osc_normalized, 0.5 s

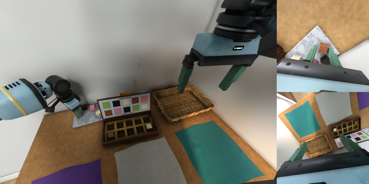R 384 -197 358, 0 0 -100, 0 100 0, 110. L 576 306 44, 0 1 -100, 65 76 0, 41. Base. Head -6 43. Camera 200 -8 526, 73 -7 -68, -10 -99 0

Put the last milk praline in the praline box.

[0.000, 0.000, 0.000, 0.000, 0.000, 0.000, -1.00, 0.003, 0.001, -0.053, 0.000, 0.000, 0.000, 0.26, 0.000, 0.000, 0.000, 0.000, 0.000]
